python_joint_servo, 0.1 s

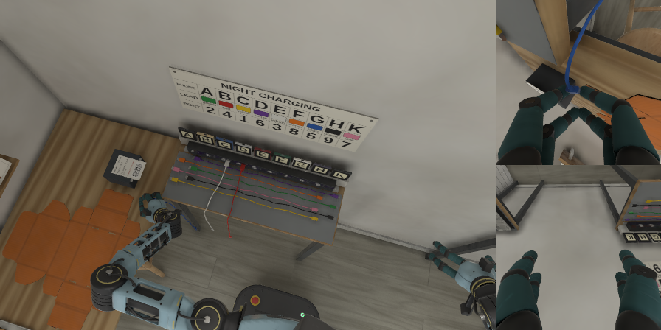R joints 26 76 22 132 -92 109 128, 391 -349 1230, 57 0 -82, 0 100 0, 112, tips 19 -66 131, 19 66 131, -19 66 131, -19 -66 131. L joints 89 94 -133 108 11 -62 70, 367 620 868, 34 71 -62, -87 -1 -49, 10, tips 19 8 128, 19 -18 132, -19 -4 130, -19 7 130. Torso joints 741. Base. Camera 150 156 2227, 32 9 -94, 27 -96 0
right.servo_j([0.453, 1.329, 0.387, 2.306, -1.600, 1.897, 2.237])
right.gripper.move(0.112)
right.move_thumb(0.019, -0.066, 0.131)
right.move_index(0.019, 0.066, 0.131)
right.move_middle(-0.019, 0.066, 0.131)
right.move_ring(-0.019, -0.066, 0.131)
left.servo_j([1.554, 1.647, -2.315, 1.877, 0.199, -1.077, 1.229])
left.gripper.move(0.010)
left.move_thumb(0.019, 0.008, 0.128)
left.move_index(0.019, -0.018, 0.132)
left.move_middle(-0.019, -0.004, 0.130)
left.move_ring(-0.019, 0.007, 0.130)
torso.move(0.741)
base.move(0.000, 0.000, 0.000)

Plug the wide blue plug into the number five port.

left.gripper.move(0.000)
left.move_thumb(0.019, -0.001, 0.124)
left.move_index(0.016, -0.002, 0.126)
left.move_middle(-0.019, 0.009, 0.123)
left.move_ring(-0.019, -0.007, 0.123)
